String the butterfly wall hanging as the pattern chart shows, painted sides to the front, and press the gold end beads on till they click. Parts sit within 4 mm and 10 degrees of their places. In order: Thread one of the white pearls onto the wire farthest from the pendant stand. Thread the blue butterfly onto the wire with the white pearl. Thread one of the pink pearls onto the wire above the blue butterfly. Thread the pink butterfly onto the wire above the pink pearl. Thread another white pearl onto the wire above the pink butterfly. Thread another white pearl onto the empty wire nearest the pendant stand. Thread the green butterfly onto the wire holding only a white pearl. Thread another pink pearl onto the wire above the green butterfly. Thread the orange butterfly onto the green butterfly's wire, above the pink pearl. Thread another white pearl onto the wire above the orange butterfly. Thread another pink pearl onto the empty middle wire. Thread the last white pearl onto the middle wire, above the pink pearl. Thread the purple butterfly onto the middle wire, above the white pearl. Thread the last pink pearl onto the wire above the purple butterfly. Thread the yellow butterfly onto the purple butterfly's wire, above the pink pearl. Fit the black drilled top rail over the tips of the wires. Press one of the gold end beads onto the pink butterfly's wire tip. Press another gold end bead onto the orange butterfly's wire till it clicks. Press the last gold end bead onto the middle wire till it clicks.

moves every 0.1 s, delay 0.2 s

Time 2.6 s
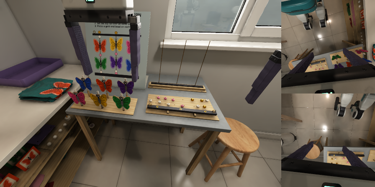C537 R594553306500600500404500526128e617499235 L480538318500600500403500526128e414484285

hold
R500497500 L500497500
R500490500e500491500 L500490500e500491500
R500482500e500482500 L500482500e500482500
R500477500e500478500 L500477500e500478500
R500476500e499478500 L500476500e501478500
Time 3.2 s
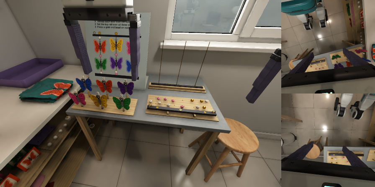C537 R594553306500600500404500526128e617499235 L480537318500600500403500526128e414484285

R500477500e499478500 L500477500e501479500
R500482500e500480500 L500482500e500480500
R500490500e502485500 L500490500e499484501
hold
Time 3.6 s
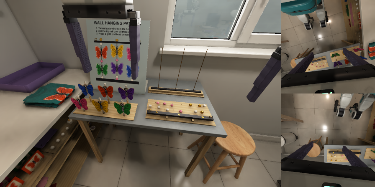C537 R594552306500600500403500526128e617498235 L480536318500600500403500526128e414484285

hold
R500500500
hold
hold
